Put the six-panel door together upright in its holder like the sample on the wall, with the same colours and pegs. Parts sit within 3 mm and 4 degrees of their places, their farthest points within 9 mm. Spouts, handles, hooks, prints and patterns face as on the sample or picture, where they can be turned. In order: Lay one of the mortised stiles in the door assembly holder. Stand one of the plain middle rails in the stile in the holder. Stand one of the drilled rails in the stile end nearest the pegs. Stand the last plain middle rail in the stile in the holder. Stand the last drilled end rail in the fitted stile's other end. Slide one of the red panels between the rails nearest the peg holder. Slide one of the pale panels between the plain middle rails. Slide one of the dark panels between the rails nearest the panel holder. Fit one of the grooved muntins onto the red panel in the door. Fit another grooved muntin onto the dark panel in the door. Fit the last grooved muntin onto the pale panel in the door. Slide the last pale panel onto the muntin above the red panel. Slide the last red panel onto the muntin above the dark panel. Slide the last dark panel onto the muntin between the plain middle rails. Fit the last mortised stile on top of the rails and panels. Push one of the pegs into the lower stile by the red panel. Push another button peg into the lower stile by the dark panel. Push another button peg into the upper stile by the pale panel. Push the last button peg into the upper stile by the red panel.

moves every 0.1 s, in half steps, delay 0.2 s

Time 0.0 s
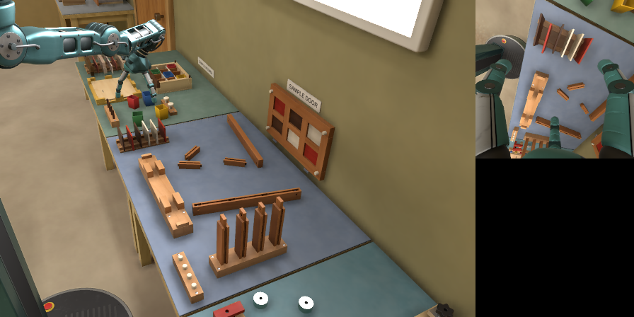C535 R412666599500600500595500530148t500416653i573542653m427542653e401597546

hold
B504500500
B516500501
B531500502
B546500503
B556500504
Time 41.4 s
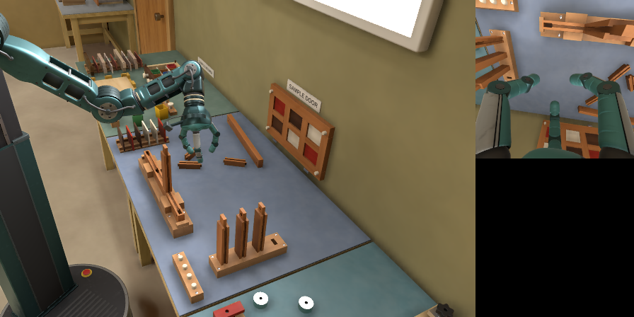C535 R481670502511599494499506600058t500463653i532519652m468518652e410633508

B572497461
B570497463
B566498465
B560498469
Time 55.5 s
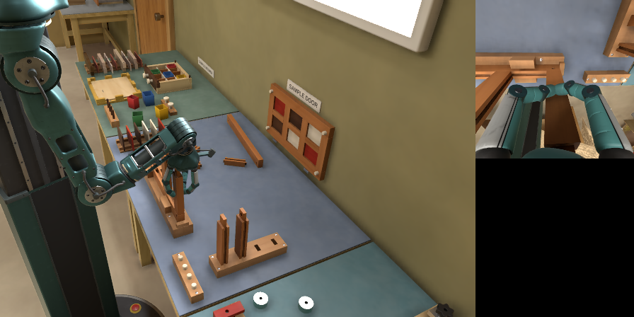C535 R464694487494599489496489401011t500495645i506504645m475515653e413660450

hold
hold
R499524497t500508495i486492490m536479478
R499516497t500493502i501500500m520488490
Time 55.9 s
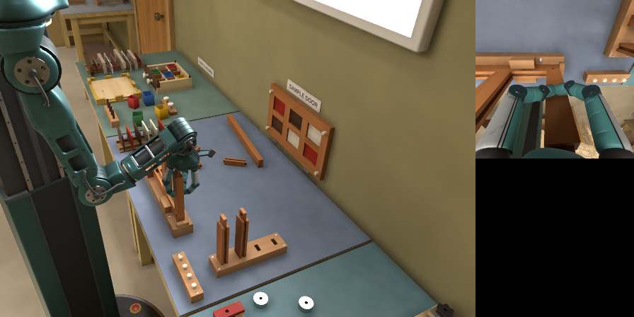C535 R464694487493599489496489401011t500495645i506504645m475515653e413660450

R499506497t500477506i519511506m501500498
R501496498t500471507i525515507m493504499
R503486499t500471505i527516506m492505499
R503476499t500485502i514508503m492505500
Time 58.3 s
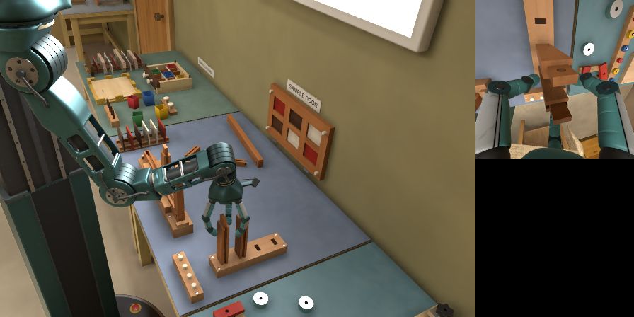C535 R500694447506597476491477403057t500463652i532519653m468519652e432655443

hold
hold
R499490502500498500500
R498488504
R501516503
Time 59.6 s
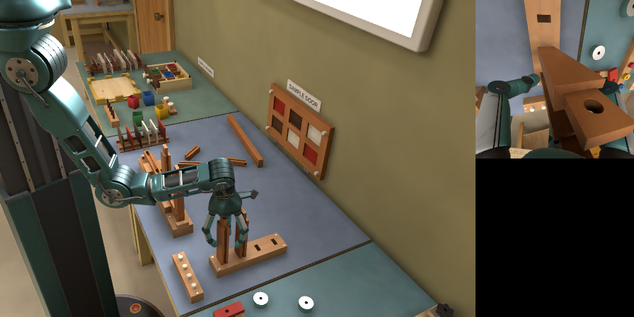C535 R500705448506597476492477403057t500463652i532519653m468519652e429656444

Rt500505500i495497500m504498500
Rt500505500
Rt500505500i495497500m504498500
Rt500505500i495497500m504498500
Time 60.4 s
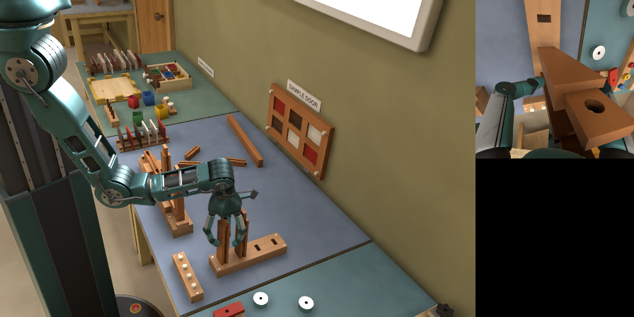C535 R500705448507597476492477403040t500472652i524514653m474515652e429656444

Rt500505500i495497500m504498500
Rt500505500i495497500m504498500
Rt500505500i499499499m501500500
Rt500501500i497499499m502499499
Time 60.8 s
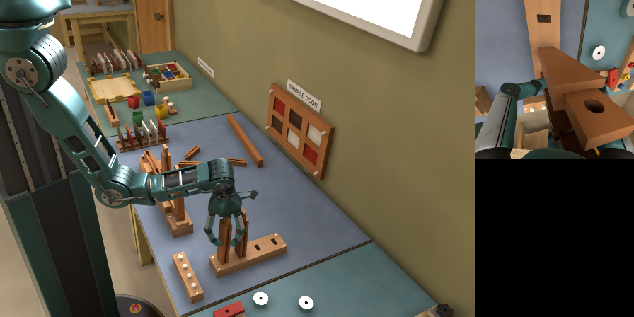C535 R500705448507597476492477403029t500478652i519511653m478513653e429656444

Rt500509495i485492492m515491493
Rt500518489i474485483m528484483
Rt500525485i468482476m535480476
R500496500t500520488
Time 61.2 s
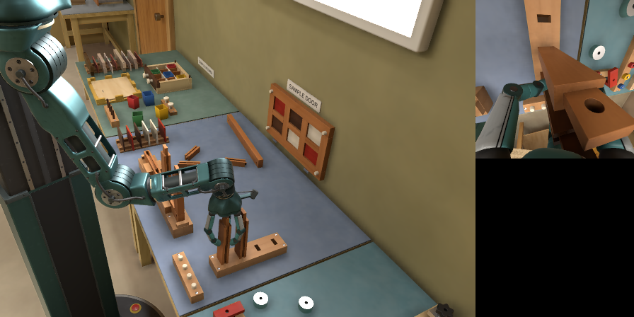C535 R500705448507597476492477403023t500483651i514508651m478513652e429656444

R500484500t500513492i476486481
R502470501t500511493
R500454500
R500448500
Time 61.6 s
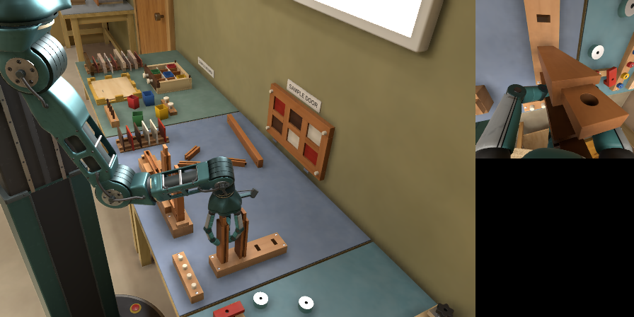C535 R499703448507597476492477403013t500493646i508504648m476514653e429656444

R500462500
R500484500502500501500
R500498500
hold
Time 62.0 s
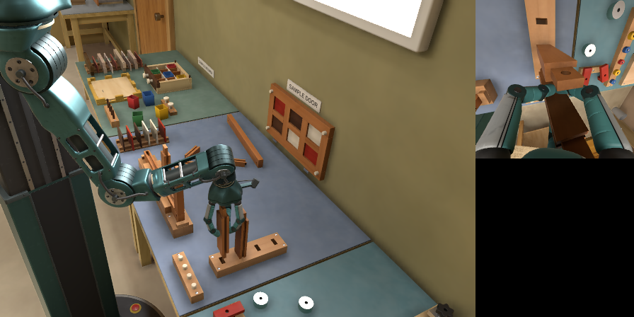C535 R500695448507597476492477403013t500493646i507504648m475514653e431655444

hold
hold
R492494507
R483486516498504499500
R470474532499506497500
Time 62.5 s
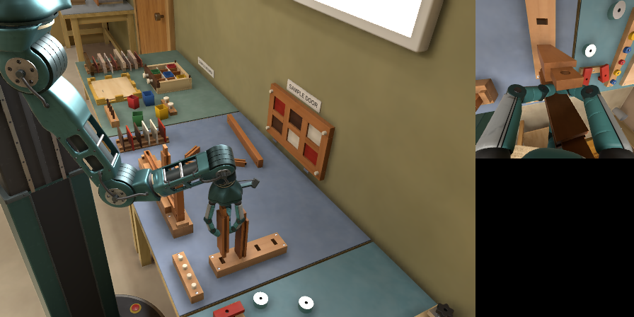C535 R500695448507597477492477403013t500493646i507504648m475514653e432655443

R462466548501508498500
R458458571500508500500
R461454588499510502500
R466454599498508504500
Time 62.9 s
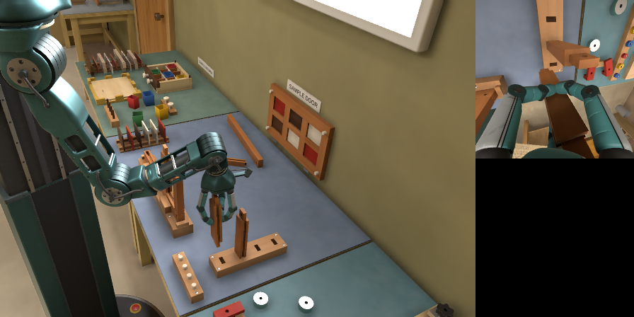C535 R494689455507597476487477403013t500493646i507504648m475514653e428657446

R470458604499506506500
R473464607499504506500
R472468609499504506500
R468472609
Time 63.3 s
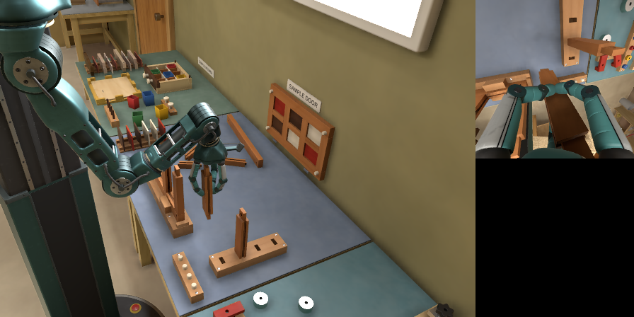C535 R487680476503597475483476404012t500493646i507504648m475514653e429656453

R464476607498500504500
R456482606
R450486605499498502500
R443492601499498502500
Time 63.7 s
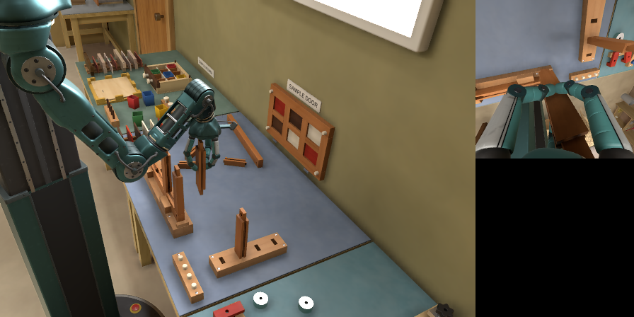C535 R480675498500596473483473405012t500493646i507504648m475514653e432652465

R438494597499498502500
R427500591499496502500
R420506583500494500500
R411512574501494498500
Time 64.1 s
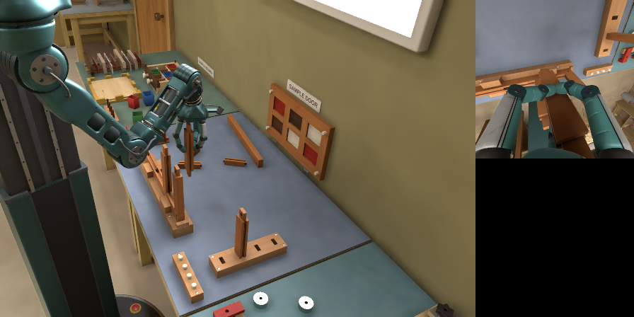C535 R468673519499596472485472405012t500493646i507504648m475514653e429649476

R407516565501494498500
R405522555499494497500
R410528546499494497500
R429532534501494498500
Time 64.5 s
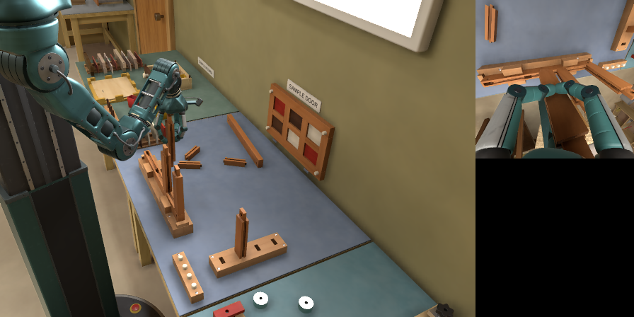C535 R450676534502596471489472405012t500493646i507504648m475514653e421649483

R453534523501496498500
R477528511
R492520503
R501510498
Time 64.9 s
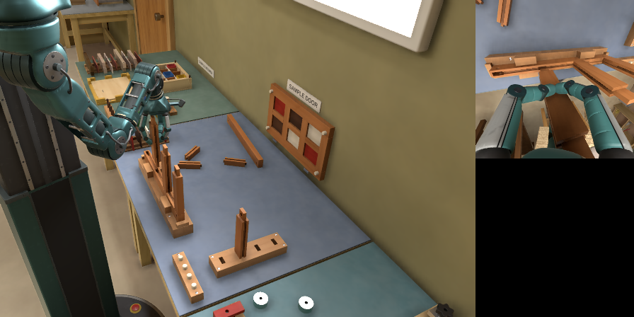C535 R437683541504596471491471405012t500493646i507504648m475514653e413650485

R503506499
hold
R500502500
hold
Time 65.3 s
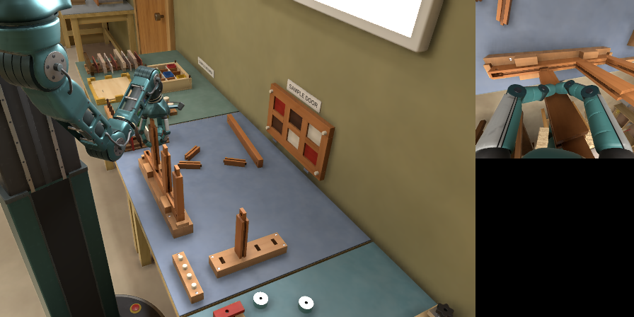C535 R437685541504596471491472405012t500493646i507504648m475514653e413651484

hold
R500504500500498500500
R501510498
R499516497
R499518497
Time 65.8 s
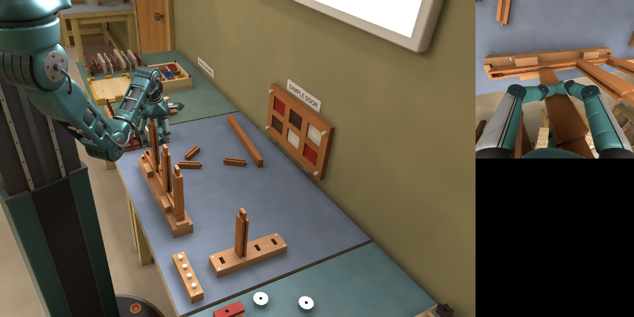C535 R437685541504596471491472404012t500493646i507504648m475514653e412651483

R500520500
R500522500
R501522498
hold
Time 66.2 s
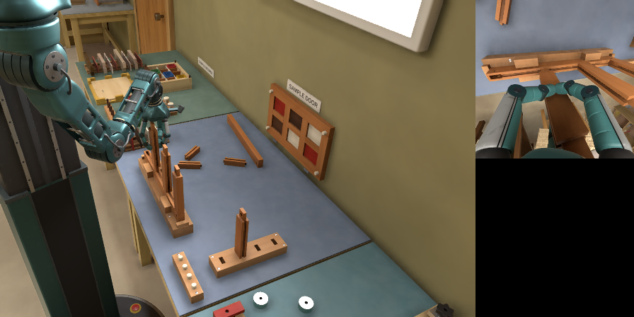C535 R437688541505596471492472404012t500494646i507504648m475514653e412651483

R501514498
hold
hold
R499520497
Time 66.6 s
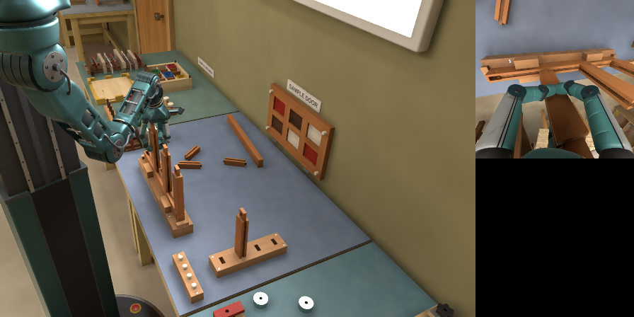C535 R437689541504596471492472404012t500494645i507504647m475514653e412651482

R499532497
R499540497
R501538498
R501528498
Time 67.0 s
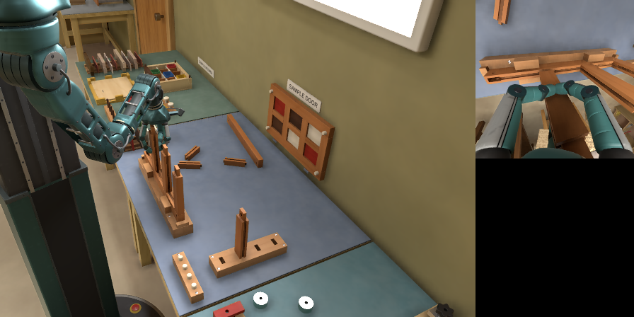C535 R437692541504596471492472404012t500494645i507504647m475514653e412652482

hold
hold
R499526497
R499536497
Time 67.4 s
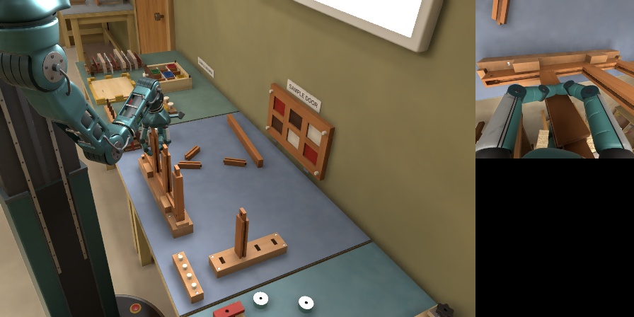C535 R437694541504596472492472404011t500494645i507504647m475514653e412652481

hold
hold
hold
R500522496t500506497i483490487m534480479
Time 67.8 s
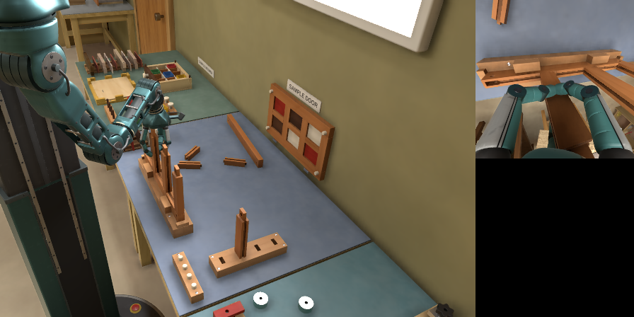C535 R437695541504596472492472404011t500495644i506504647m475515653e412652481

R500514496t500491503i499499498m519489490
R499506497t500476507i518511505m501500498
R499494497t500472508i526515506m494504500
R501484498t500474505i528516505m492504500
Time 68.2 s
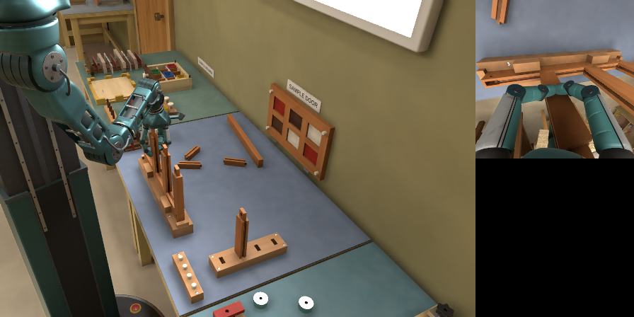C535 R437695541503596471492472404014t500491646i507504647m475515653e412652481

R501474498t500487502i516509502m493504500
R500458500t500495500i505503500m497502500
R500442500
R501426498t500501500
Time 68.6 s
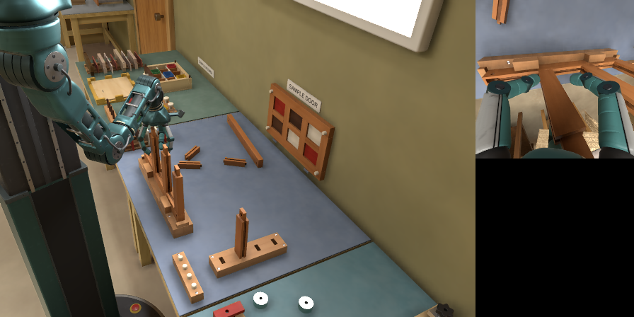C535 R437691541504596471492471404059t500462652i533519652m468519652e412652481

R506418492
R523420476502498501500m501500500
R545434460504498500500
R570450445507498499500
